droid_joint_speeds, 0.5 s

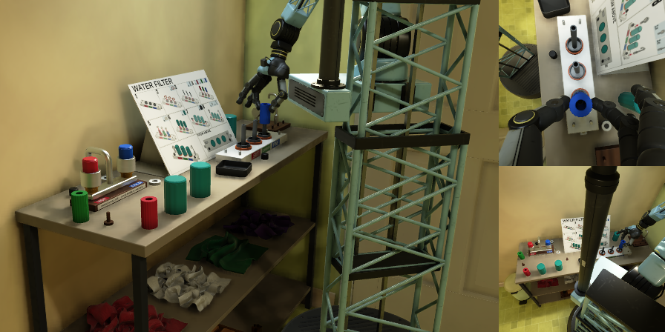R joints 15 39 32 122 0 32 -27, 534 193 1003, -21 29 -93, 77 64 3, 33, tips 0 -32 176, 30 95 176, 0 25 178, -30 95 176. Torso joints 637. Camera -1373 762 1400, 92 -25 -30, -25 -97 3

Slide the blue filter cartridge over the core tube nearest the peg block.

[-0.07, 0.18, -0.09, -0.03, -0.06, -0.14, 0.00, 0.88, 0.000, 0.000, 0.000, 0.000, 0.000, 0.000, 0.000, 0.000, 0.000, 0.000, 0.000, 0.000, 0.000]
